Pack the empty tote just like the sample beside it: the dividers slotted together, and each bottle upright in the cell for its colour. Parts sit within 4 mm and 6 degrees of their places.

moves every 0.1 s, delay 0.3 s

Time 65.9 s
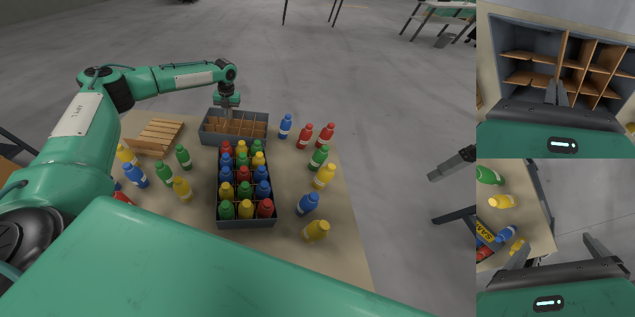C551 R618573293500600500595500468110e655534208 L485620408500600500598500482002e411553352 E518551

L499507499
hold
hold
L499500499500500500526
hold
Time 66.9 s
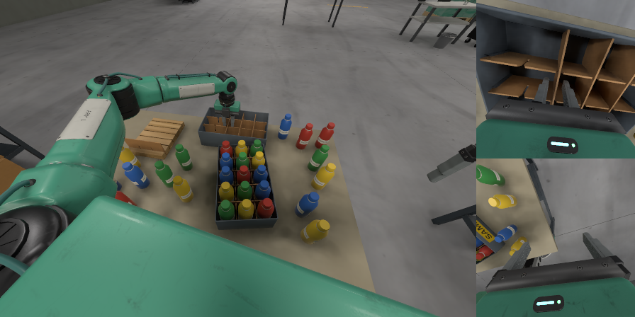C551 R618573293500600500595500468110e655534208 L485630407500600500598500482028e412558353 E518551

L498467499
L495458498500499500500e495480498
L486455495500495500500e488479496
L477461491500490500500e479482492
L466475488500485500500
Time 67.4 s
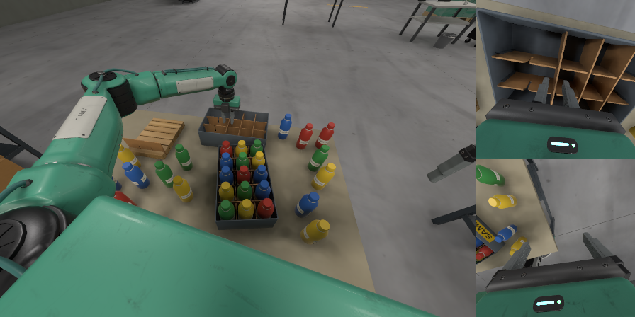C551 R618573293500600500595500468110e655534208 L485622408500600500598500482028e411555352 E518551

L458486486499482500500
L454495485499482500500
L454498485500482500500
L453499484500482500500e462500477
L453499484499482500500e466499477
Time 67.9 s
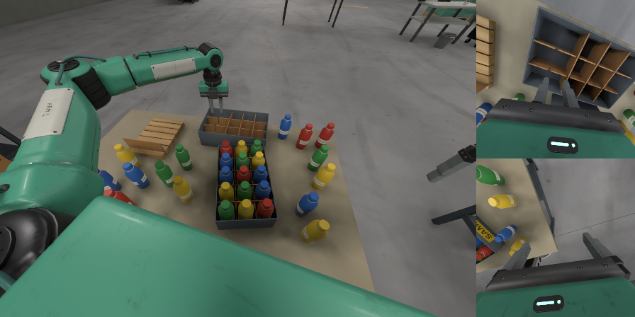C551 R618573293500600500595500468110e655534208 L471605403500600500600500503028e396547347 E518551

L453499484499482500500
L454500484500481500500
L454499484500481500500
L453499484500482501500
L453499484500482501500
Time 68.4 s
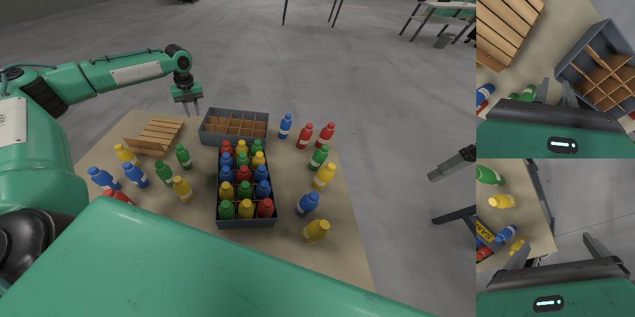C551 R618573293500600500595500468110e655534209 L446605395500600500593500536028e376547334 E518551

L454499484499482500500
L454500484499482500500
L454500484500482500500
L453499484500482500500
L454500484500482500500
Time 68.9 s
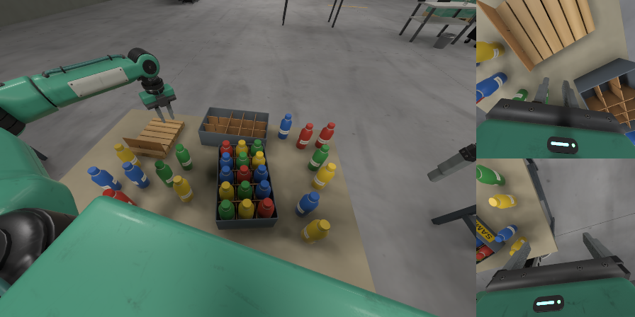C551 R618573293500600500595500468110e655534209 L422605387500600500575500566028e359550317 E518551

L459508485500482501500
L464516487500481501500
L475523491500481500500
L487525495500482500500
L496520498500485501500
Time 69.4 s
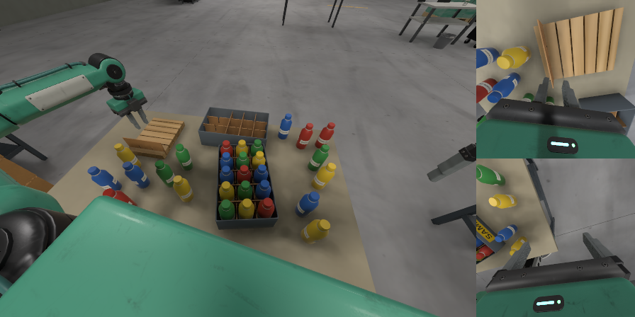C551 R618572293500600500595500468110e655534209 L398606379500600500549500587028e349553300 E518551

L499513499500489500500
L500506499500494500500
hold
hold
hold
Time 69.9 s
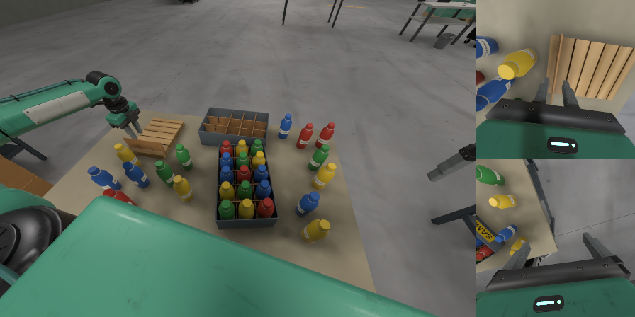C551 R618573293500600500595500468110e655534209 L390617377500600500521500598028e347554295 E518551

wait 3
L502498499
hold
L501499499
hold
hold
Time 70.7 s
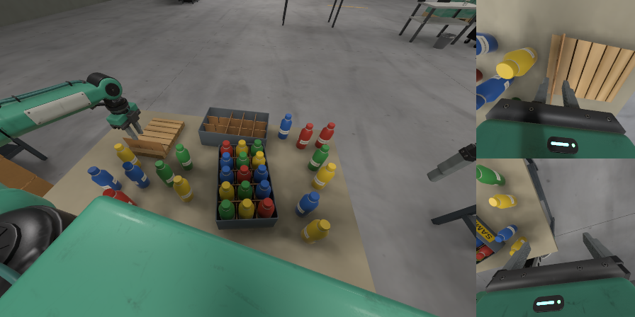C551 R618573293500600500595500468110e655534209 L391618377500600500520500598028e347555295 E518551

L500507499
L499515499
L499520499
L500520499
L500516499
L500510499
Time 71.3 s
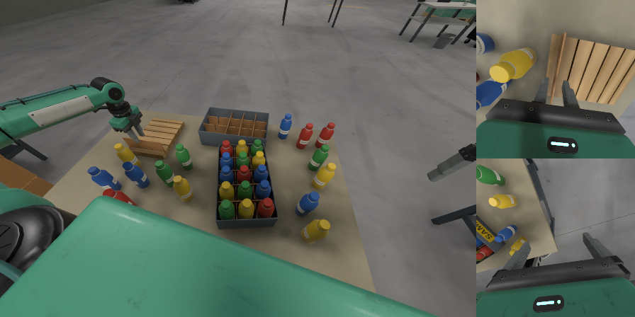C551 R618573293500600500595500468110e655534209 L390622377500600499520501598028e347555296 E518551

L500504499
hold
hold
L500499499500500500472
hold
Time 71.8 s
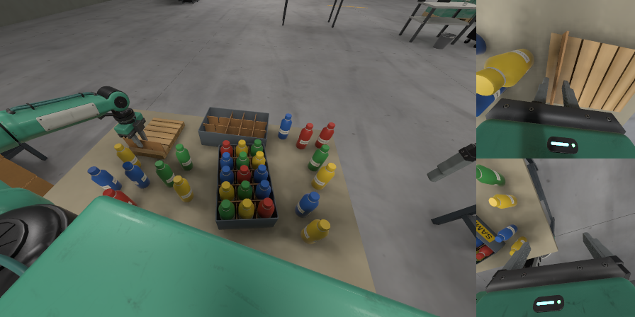C551 R618573293500600500595500468110e655534209 L391629377500600500520501598028e347555297 E518551

hold
hold
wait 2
L500488499
L500475499
L500460499500505500500
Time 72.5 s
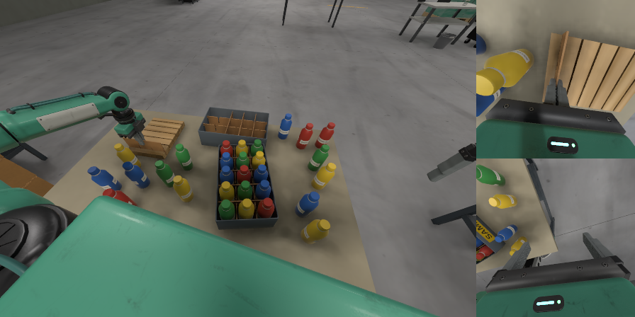C551 R618573293500600500595500468110e655534209 L390629377500600499520501598002e347555297 E518551

L500451499500511500500
L501447498499515500500
L502447499499517500500
L511453504499518500500e507492514
Re500498501 L523461509499518500500e511488524
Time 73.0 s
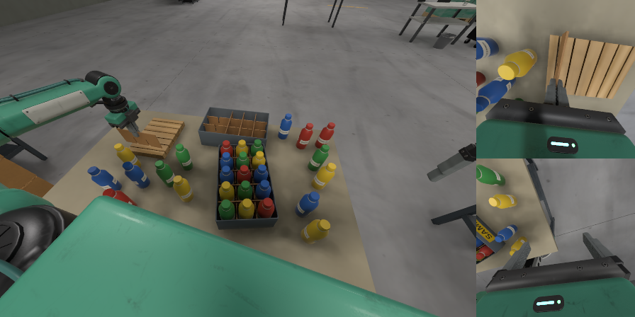C551 R618573293500600500595500468110e655534209 L390614377500600500527500596002e347554295 E518551

L536474514499519500500
L545485518499519500500
L549493520499518500500
L549496520499518499500
L549497519499518499500
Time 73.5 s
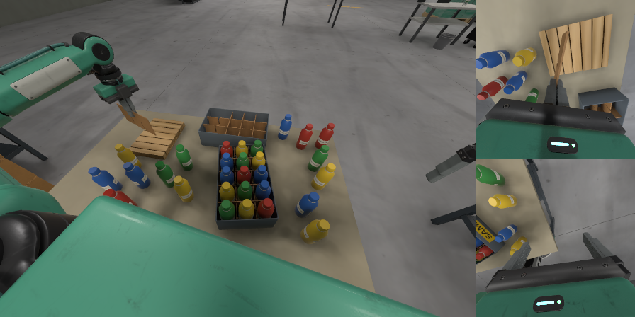C551 R618573293500600500595500468110e655534209 L399592381500600498557501582002e351551304 E518551

L550498520500518499500e532490537
L550499520500518499500e534489535
L549499520500518499500
L549499520499518499500
L549499520499519499500
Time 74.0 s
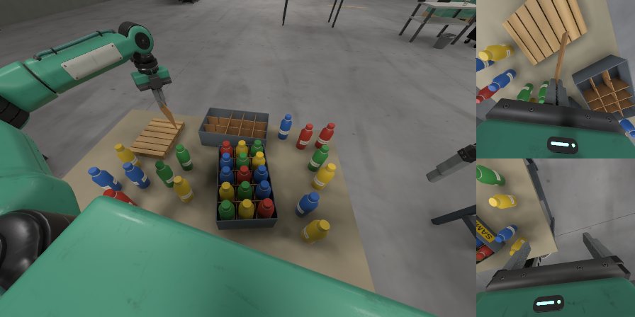C551 R618573293500600500595500468110e655534209 L426590392499600496582503558002e366546324 E518551

L549499520500519499500
L548500519500518499500
L546505518500518499500e545498524
L541512517500518499500
L528522511500518498500
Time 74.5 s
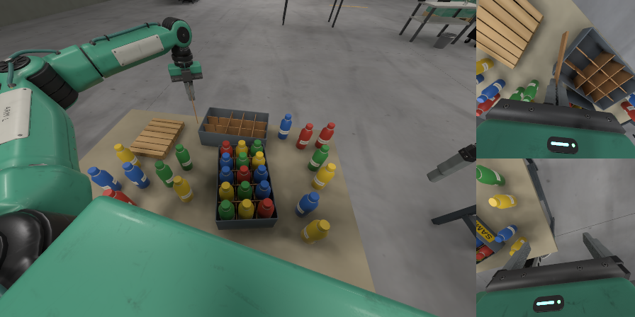C551 R618573293500600500595500468110e655534209 L452590403499600494597502526002e387543341 E518551

L514529505500517498500
L503524501500515498500
L500516499500512499500
L499507499500507500500
L499501499500502500500
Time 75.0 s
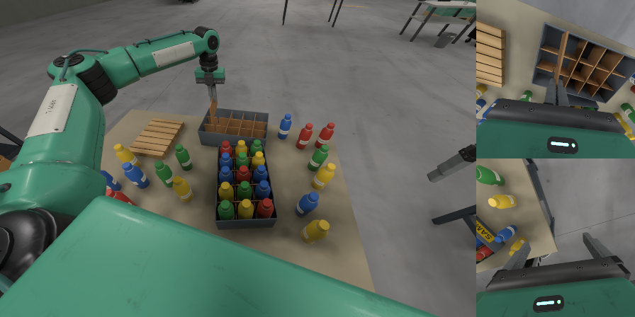C551 R618573293500600500595500468110e655534208 L470598410499600493600500493002e403546350 E518551

L499499499
hold
hold
hold
hold
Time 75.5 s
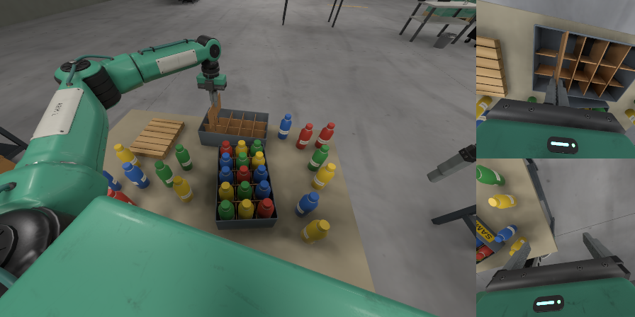C551 R618573293500600500595500468110e655534208 L471603411499600493598499481002e404548350 E518551

hold
hold
hold
L498499499
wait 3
L500501499500500501500
L500504499
L499507500
L499509500
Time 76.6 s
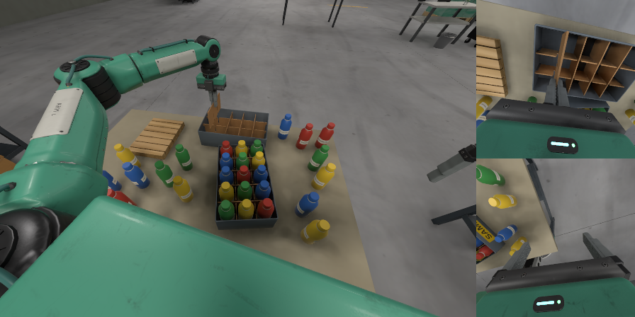C551 R618573293500600500595500468110e655534208 L471603411499600493598499481002e403548350 E518551

L500507502
L500503503501500500500
L500501502502500500500
L499502499503500500500
L499505498504500499500
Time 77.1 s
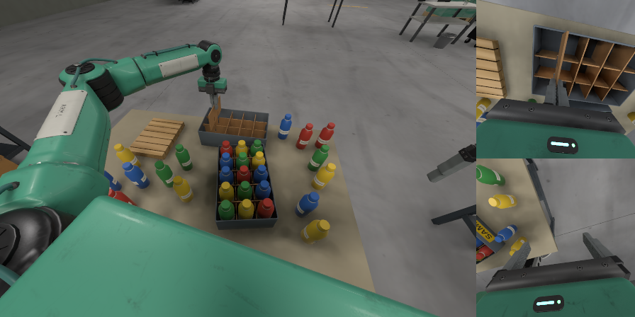C551 R618573293500600500595500468110e655534208 L471607411498600493598500481002e404550350 E518551

L499507498504500499500e495501498
L499505498503500499500e497499499
hold
hold
hold
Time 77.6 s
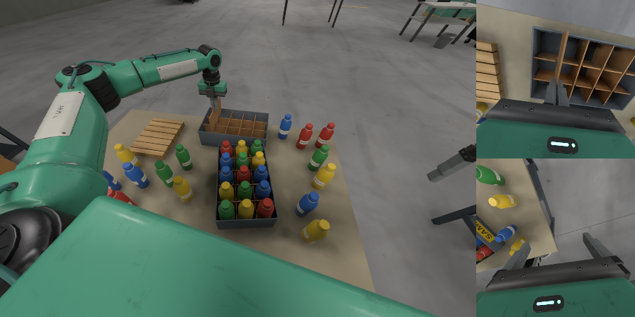C551 R618573293500600500595500468110e655534209 L471610411499600499598501481002e402550350 E518551

L499510499501500500500
L499521498
L498527498501500500500
L499526499
L499525499
L499525499
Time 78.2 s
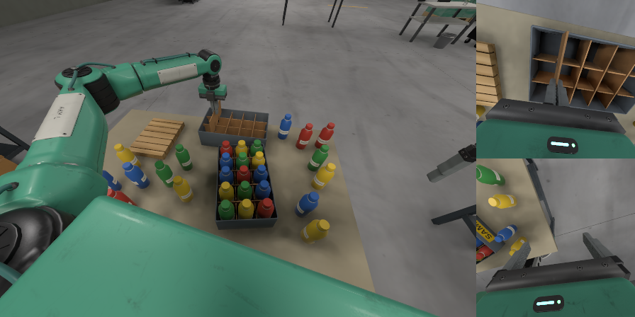C551 R618573293500600500595500468110e655534209 L471614411499600500598501481002e401552349 E518551

L499521499
L499515499e505504502
L499507499
hold
L499500499
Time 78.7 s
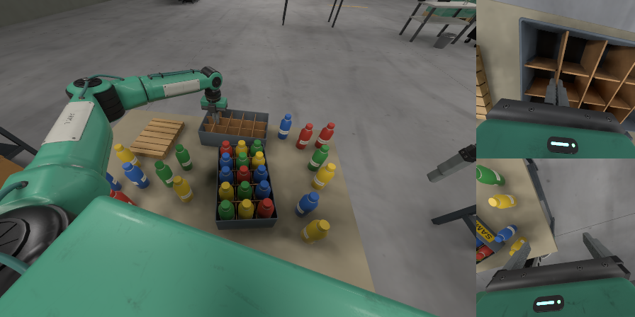C551 R618573293500600500595500468110e655534208 L470628411499600500598501481002e402559349 E518551

hold
L499500499500500500526
hold
hold
hold
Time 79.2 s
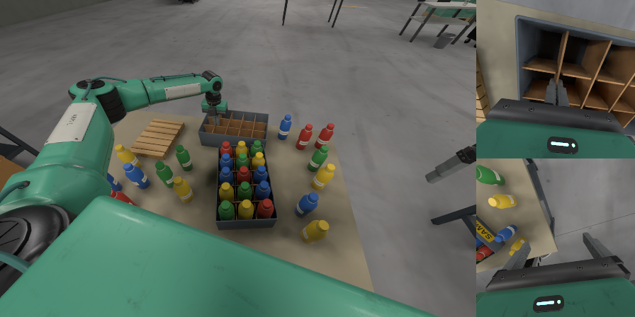C551 R618574293500600500595500468110e655534208 L470631411499600500598501481002e402559350 E518551

L500497499
L500488500
L499476499
L498462497
L497453494500500500520
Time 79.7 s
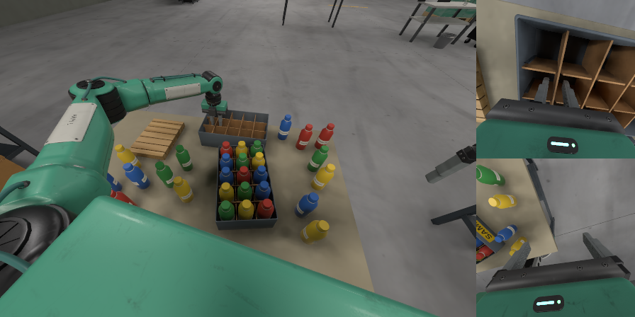C551 R618574293500600500595500468110e655534208 L470631411499600500598501481028e402559349 E518551

L492453486e489480495
L487459476e480481490
L480473465e468490483
L476487458e464496480
L473497454e464501478
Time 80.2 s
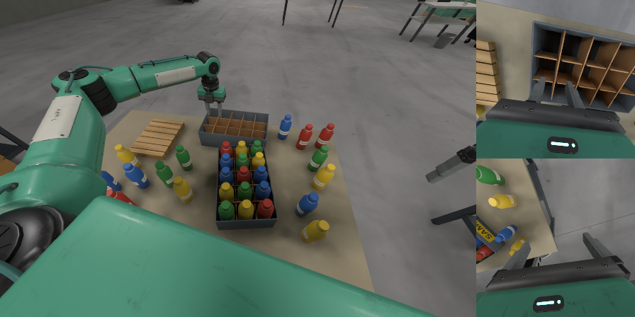C551 R618573293500600500595500468110e655534208 L469611408499600500598501481049e398551348 E518551

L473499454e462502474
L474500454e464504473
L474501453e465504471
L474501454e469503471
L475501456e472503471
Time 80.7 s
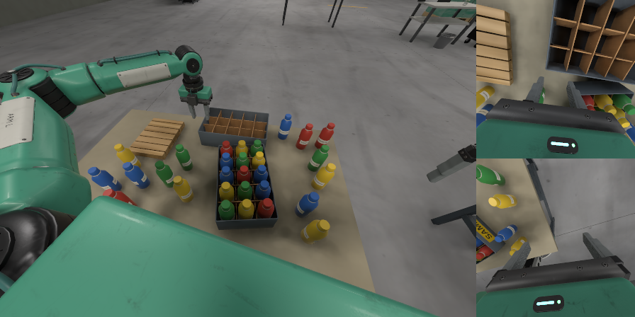C551 R618573293500600500595500468110e655534209 L457603387499600501598501481048e379548336 E518551

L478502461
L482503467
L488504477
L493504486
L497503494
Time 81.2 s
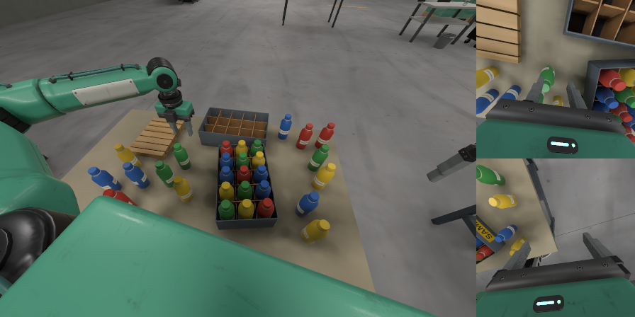C551 R618573293500600500595500468110e655534209 L444604364499600501598501481048e362550320 E518551

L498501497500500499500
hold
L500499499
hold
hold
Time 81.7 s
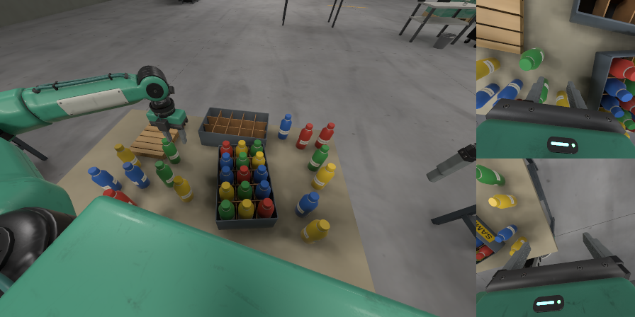C551 R618573293500600500595500468110e655534209 L440606357500600500598500481048e357551315 E518551

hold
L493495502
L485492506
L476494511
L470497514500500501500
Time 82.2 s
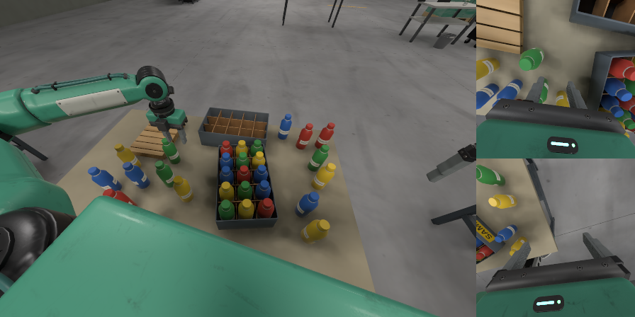C551 R618573293500600500595500468110e655534209 L440606357500600500598500482048e357551315 E518551

L471500514
L476502511
L485503507
L492504503
L497503501
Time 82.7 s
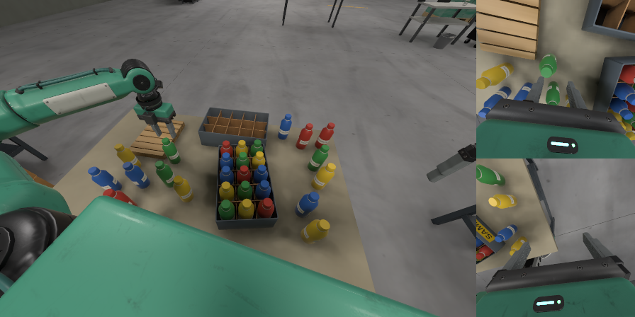C551 R618573293500600500595500468110e655534209 L428604363500600500598500481048e353552309 E518551

hold
hold
hold
hold
hold
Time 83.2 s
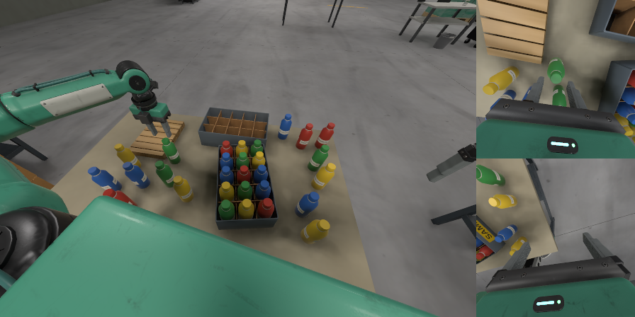C551 R618573293500600500595500468110e655534209 L424606366500600500598500481048e352553307 E518551

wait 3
L501506498
L501514497
L500518498
L500518499
L500514499
L500509499
hold
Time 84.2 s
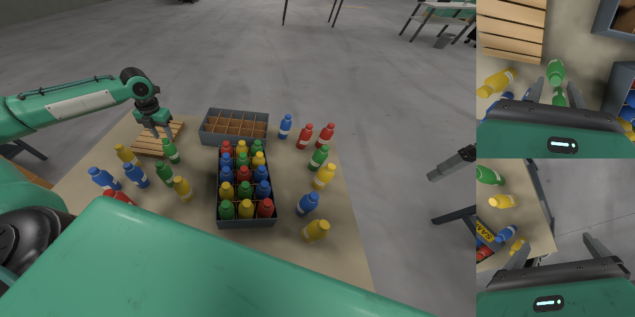C551 R618573293500600500595500468110e655534209 L424611365500600500598500481048e352553307 E518551

hold
L500499499500500499460
L500499499500500499460
L500500499500500500460
L500500499500500500472
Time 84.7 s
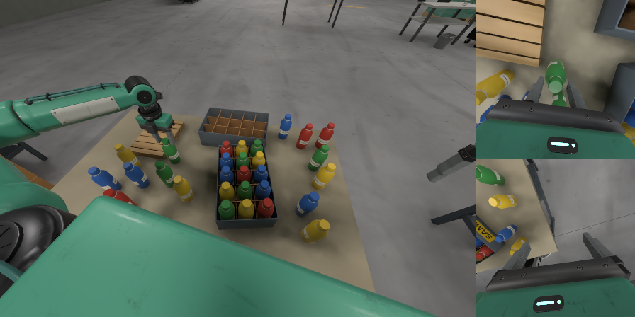C551 R618573293500600500595500468110e655534209 L424615365500600500598500481048e352554307 E518551

hold
hold
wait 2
L500488499
L501474500
Re500499501 L503460504e504490506
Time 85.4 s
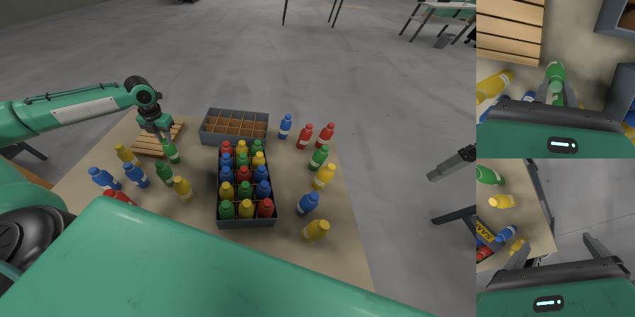C551 R618573293500600500595500468110e655534209 L424615365500600500598500481028e352554307 E518551

L506451508
L511449515
L516454522
L521459530
L524466534
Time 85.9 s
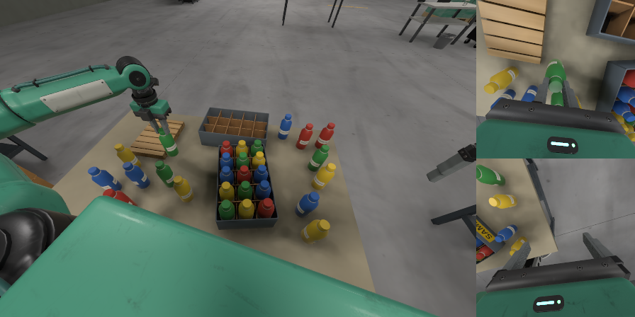C551 R618573293500600500595500468110e655534209 L426600367500600500598500481028e354551309 E518551

L526473537e533483535
L528478540
L529483542
L530488543
L529492543
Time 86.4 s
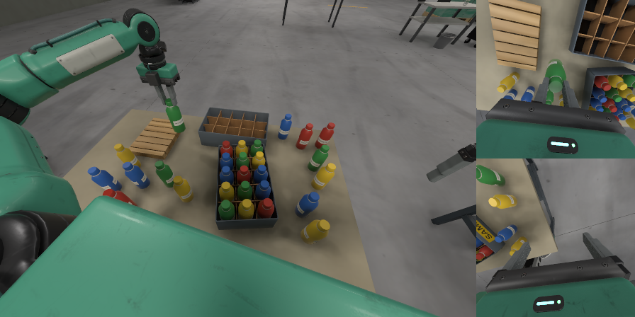C551 R618573293500600500595500468110e655534209 L437580384500600499598500481028e367543325 E518551

L530494544e547491529
L530496544e550491527
L529498542e551495524
L525501537e549497520
L520502531
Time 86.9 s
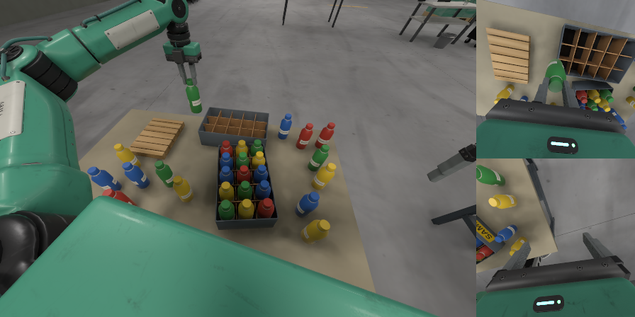C551 R618573293500600500595500468110e655534208 L453574407500600499598500481028e389538342 E518551

L513503521
L507505511
L501504504
hold
hold
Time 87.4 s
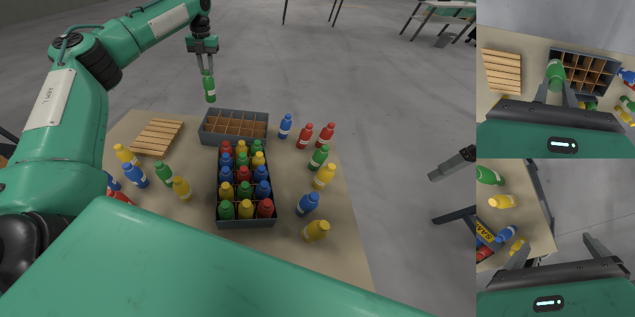C551 R618573293500600500595500468110e655534208 L466575426500600500598500481028e412536351 E518551

L499499499
hold
hold
hold
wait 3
L499498499
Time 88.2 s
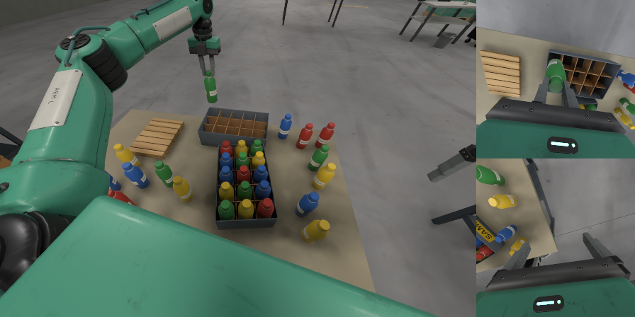C551 R618573293500600500595500468110e655534208 L466576427500600500598500482028e413537351 E518551

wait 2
L499512498
L498526498
L498537499
L499541500
L499545499e499519502
L499544499e500519502
L499539498e501519502
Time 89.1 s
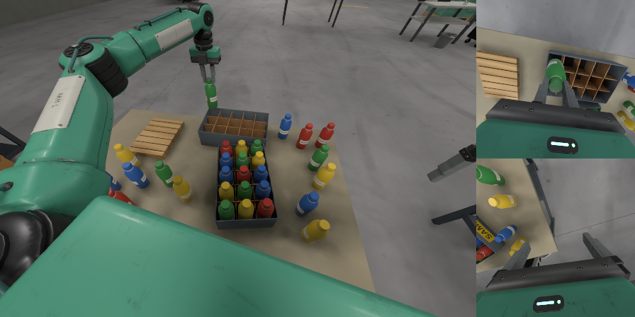C551 R618573293500600500595500468110e655534208 L466586427500600500598500481028e411542352 E518551

L499533498e503514502
L499522499e504509502
L500511499e504508502
Le503504501
L499501498
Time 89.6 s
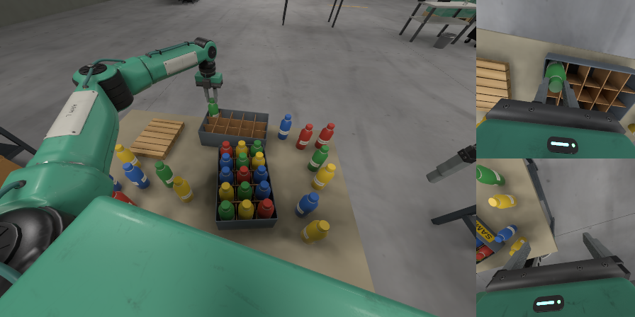C551 R618573293500600500595500468110e655534208 L466609427500600500598500481028e410551352 E518551

hold
hold
hold
L500501499
L500504499500499500520
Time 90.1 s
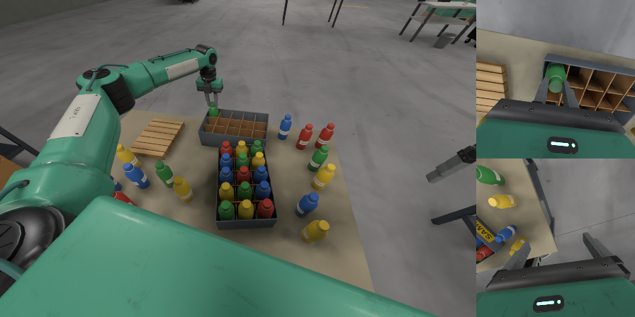C551 R618574293500600500595500468110e655534208 L466613427500600500598500481028e410554352 E518551

hold
hold
hold
L499497499
L499488499
L498477497
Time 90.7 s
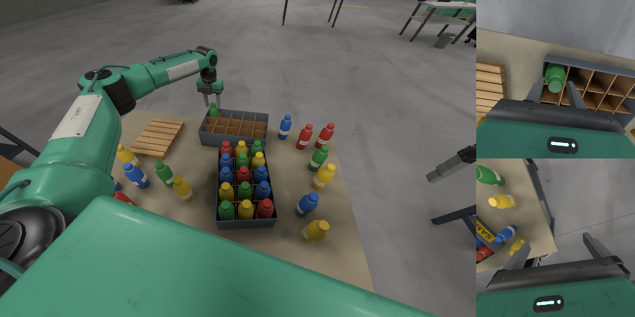C551 R618574293500600500595500468110e655534208 L466615427500600500598500482048e410554352 E518551

L493472485
L487472471e471485489
L481482459
L479492452
L478499450
